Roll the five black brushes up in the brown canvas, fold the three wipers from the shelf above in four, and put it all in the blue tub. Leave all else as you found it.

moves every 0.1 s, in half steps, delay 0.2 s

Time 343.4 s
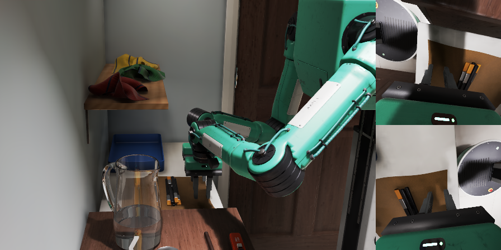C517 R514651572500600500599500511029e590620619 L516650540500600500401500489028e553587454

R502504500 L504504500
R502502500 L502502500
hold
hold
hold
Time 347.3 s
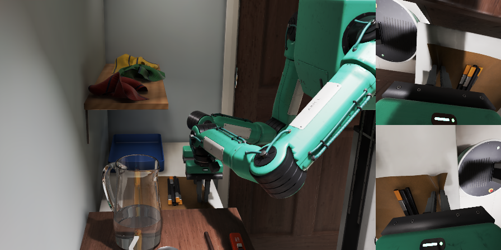C517 R514653571500600500599500511011e591620620 L517653540500600500401500490011e554588455

hold
R502502500
hold
R502504500
hold
hold
hold
hold
hold
hold
R502502500
hold
R502504500
hold
hold
hold
hold
hold
hold
hold
R502502500
hold
R502504500
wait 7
R502502500
hold
R502504500
hold
hold
hold
R502504500500500500497 L502504498500500500497
R502504500500500500506 L502504498500500500506
hold
hold
R502502500500502500497 L500504500500500500497
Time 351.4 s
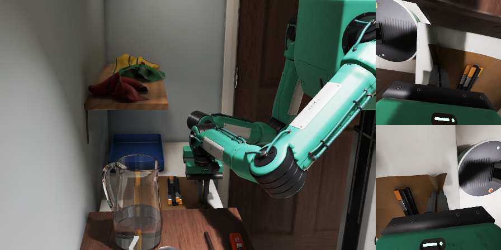C517 R514653571500600500599500511007e591620620 L517653540500600500401500490006e554588455

hold
R502504500500500500500
R502504502500500500505 L502502498498500502505
R502504502500500500497 L502502498498500502497
L502504500500500500500
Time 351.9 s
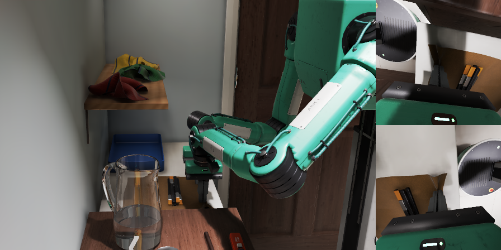C517 R514653571500600500599500510002e591620620 L517653540500600500401500490003e554588455

R502504500
hold
hold
R502504500500500500504 L502504500500498500504
hold
hold
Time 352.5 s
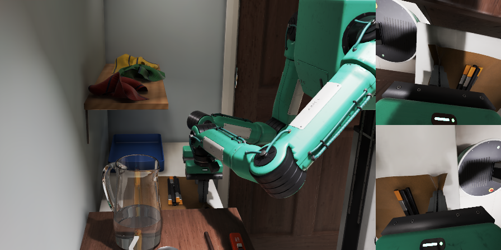C517 R514653571500600500599500510002e591620620 L517653540500600500401500490002e554588455

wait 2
R500500500 L500500500
R498494500 L498494500
R496488502 L496488500
R496480502 L496480500
R492476499 L492476499
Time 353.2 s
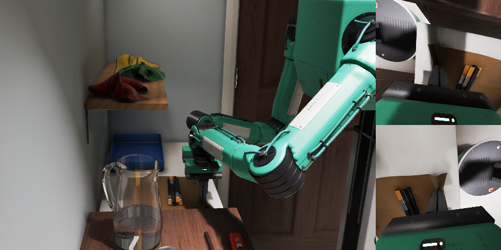C517 R514652571500600500599500510002e590620620 L516652540500600500401500489002e553588455

R488474499 L488474499500502500500
R484476498 L486476498
R480478498 L484478498
R478480497 L478480497
R478484497 L476482497
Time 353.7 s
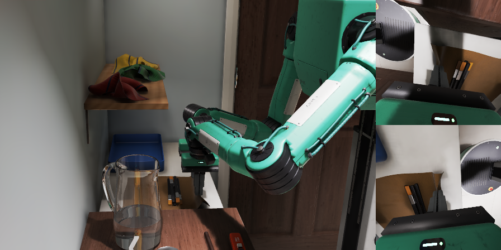C517 R510646571500600500599500510002e586619618 L513646540500600500401500490002e551585454

R476486497 L476486497
R476488497 L474488497
R474492497 L474492497500500502500
R472496499 L474494497
R472498499 L472498497
